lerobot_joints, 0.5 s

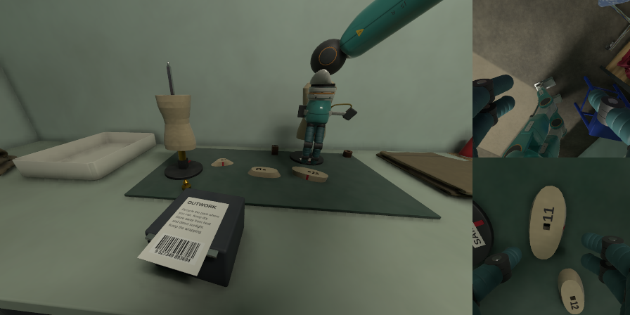R joints 67 120 -89 118 -79 53 82, 262 -529 882, 0 0 -100, -30 95 0, 58, tips 0 -38 145, 12 37 147, -12 37 147. L joints 114 132 -93 122 -73 97 -12, 245 500 1061, -1 0 -100, 91 -42 -1, 73, tips 0 46 145, 12 -44 147, -12 -44 147. Torso joints 469. Base. Head -52 24. Camera 165 -72 1054, 57 -72 -40, -78 -62 0
{"right_j1.pos": 66.7, "right_j2.pos": 120.5, "right_j3.pos": -89.4, "right_j4.pos": 117.9, "right_j5.pos": -79.4, "right_j6.pos": 52.9, "right_j7.pos": 81.9, "right_grip.pos": 46, "right_thumb_x.pos": 0.0, "right_thumb_y.pos": -38.1, "right_thumb_z.pos": 145.3, "right_index_x.pos": 11.5, "right_index_y.pos": 36.9, "right_index_z.pos": 146.8, "right_middle_x.pos": -11.5, "right_middle_y.pos": 37.3, "right_middle_z.pos": 146.9, "left_j1.pos": 114.1, "left_j2.pos": 132.1, "left_j3.pos": -93.5, "left_j4.pos": 122.0, "left_j5.pos": -73.4, "left_j6.pos": 96.8, "left_j7.pos": -11.9, "left_grip.pos": 58, "left_thumb_x.pos": 0.0, "left_thumb_y.pos": 45.8, "left_thumb_z.pos": 145.4, "left_index_x.pos": 11.5, "left_index_y.pos": -44.4, "left_index_z.pos": 146.6, "left_middle_x.pos": -11.5, "left_middle_y.pos": -44.3, "left_middle_z.pos": 146.8, "t1.pos": 469.4, "forward.pos": 0.0, "left.pos": 0.0, "turn_left.pos": 0.0, "pan.pos": -51.5, "tilt.pos": 23.8}

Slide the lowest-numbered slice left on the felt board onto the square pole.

{"right_j1.pos": 64.2, "right_j2.pos": 121.5, "right_j3.pos": -91.7, "right_j4.pos": 117.9, "right_j5.pos": -79.6, "right_j6.pos": 48.6, "right_j7.pos": 89.0, "right_grip.pos": 47, "right_thumb_x.pos": 0.0, "right_thumb_y.pos": -39.1, "right_thumb_z.pos": 145.8, "right_index_x.pos": 11.5, "right_index_y.pos": 37.4, "right_index_z.pos": 146.7, "right_middle_x.pos": -11.5, "right_middle_y.pos": 37.8, "right_middle_z.pos": 146.8, "left_j1.pos": 114.1, "left_j2.pos": 132.1, "left_j3.pos": -93.5, "left_j4.pos": 122.0, "left_j5.pos": -73.4, "left_j6.pos": 96.8, "left_j7.pos": -11.9, "left_grip.pos": 58, "left_thumb_x.pos": 0.0, "left_thumb_y.pos": 45.5, "left_thumb_z.pos": 145.4, "left_index_x.pos": 11.5, "left_index_y.pos": -44.0, "left_index_z.pos": 146.6, "left_middle_x.pos": -11.5, "left_middle_y.pos": -44.7, "left_middle_z.pos": 146.8, "t1.pos": 469.4, "forward.pos": 0.0, "left.pos": 0.0, "turn_left.pos": 0.0, "pan.pos": -51.5, "tilt.pos": 23.8}
